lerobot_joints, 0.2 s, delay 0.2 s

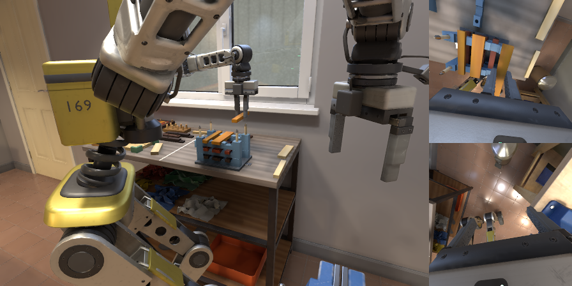R joints -33 131 29 112 -61 69 -141, 398 -284 231, 0 0 -100, 0 -100 0, 110. L joints 85 65 -78 121 -88 97 107, 371 259 194, 1 0 -100, 78 -62 1, 18. Torso joints 301. Base. Camera 86 -614 402, 19 93 -33, 98 -21 -4
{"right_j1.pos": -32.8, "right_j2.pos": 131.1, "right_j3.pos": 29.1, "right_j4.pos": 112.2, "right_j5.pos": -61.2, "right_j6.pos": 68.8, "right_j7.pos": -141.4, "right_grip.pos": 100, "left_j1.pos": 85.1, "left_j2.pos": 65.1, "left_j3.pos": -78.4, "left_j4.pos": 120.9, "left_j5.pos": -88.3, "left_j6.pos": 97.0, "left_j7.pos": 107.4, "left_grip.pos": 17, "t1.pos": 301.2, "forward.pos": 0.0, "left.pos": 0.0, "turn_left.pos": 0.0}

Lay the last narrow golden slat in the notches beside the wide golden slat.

{"right_j1.pos": -32.7, "right_j2.pos": 131.1, "right_j3.pos": 29.1, "right_j4.pos": 112.3, "right_j5.pos": -61.2, "right_j6.pos": 68.8, "right_j7.pos": -141.4, "right_grip.pos": 100, "left_j1.pos": 79.3, "left_j2.pos": 71.0, "left_j3.pos": -80.5, "left_j4.pos": 125.9, "left_j5.pos": -93.1, "left_j6.pos": 91.4, "left_j7.pos": 105.2, "left_grip.pos": 0, "t1.pos": 301.2, "forward.pos": -0.3, "left.pos": -0.1, "turn_left.pos": 0.0}
